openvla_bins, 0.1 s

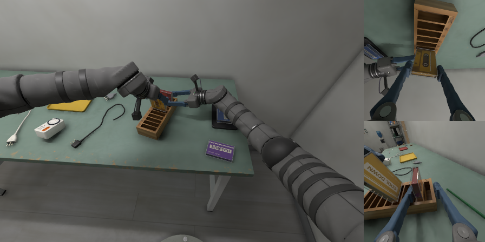R -60 -110 836, -88 -3 48, 36 -70 61, 52. L -106 -96 709, 16 6 98, -93 -31 17, 69. Camera 623, 0 -65 -76

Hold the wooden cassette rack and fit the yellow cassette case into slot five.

128 128 128 128 128 128 96 128 129 129 128 128 128 116
